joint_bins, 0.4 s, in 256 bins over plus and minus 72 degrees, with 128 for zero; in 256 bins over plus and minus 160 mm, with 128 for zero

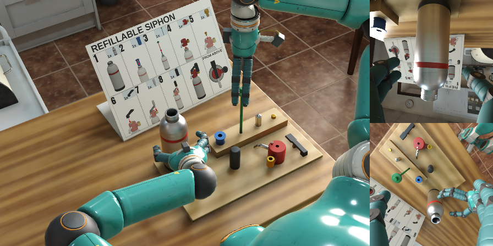R joints 124 91 -84 105 -62 104 102, 392 -329 1174, 0 -1 -100, -51 86 0, 126, tips 0 -73 146, 12 72 147, -12 72 147. L joints 103 20 -90 104 19 -66 9, 493 -200 992, 74 -51 -44, 56 83 -1, 96, tips 0 57 145, 12 -56 147, -12 -56 147. Torso joints 468. Base. Camera -118 390 1916, 50 -50 -71, -75 -66 -6

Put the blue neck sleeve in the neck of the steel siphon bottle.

116 131 124 123 119 119 114 192 128 137 128 128 115 128 128 115 128 125 119 125 106 126 142 126 194 128 128 128 128 128 128 128 128 128 129 128 128 128
